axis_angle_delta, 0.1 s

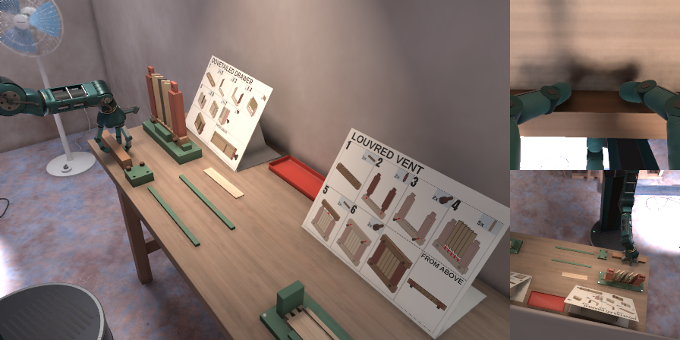R 514 -24 32, -1 2 -100, -77 -64 0, 57, tips 0 -36 153, 32 18 153, -32 18 153. Base. Camera -231 -1141 737, 69 48 -55, 56 -83 -1

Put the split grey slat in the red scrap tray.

position: 0.0 0.0 2.0; gripper: 5.7; thumb: 0.0 0.0 0.0; index: -0.1 0.0 0.0; middle: 0.0 0.0 0.0
